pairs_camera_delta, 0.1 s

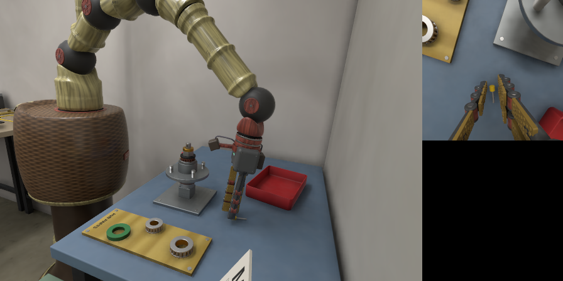R 55 179 625, -18 94 28, 0 -28 96, 22. Base. Camera 378, 6 -96 -28

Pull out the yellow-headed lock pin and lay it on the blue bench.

position x=+0 y=-46 z=-11 rotation rx=-0.8 ry=+8.4 rz=+1.7 grip=+21 | base forward=+0 left=+0 turn_left=+0.0
